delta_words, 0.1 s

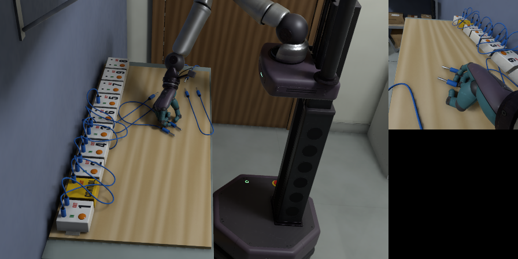R 2 1099 1434, 33 90 -28, -64 0 -77, 11, tips 18 29 106, 18 66 108, 6 44 74, -10 40 66, -22 39 59. Base. Camera 1111, 5 61 79, 100 -7 0

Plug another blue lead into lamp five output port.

R right 0 close 1t500500500i500499500m500500500r500500500l500500500 B500500500
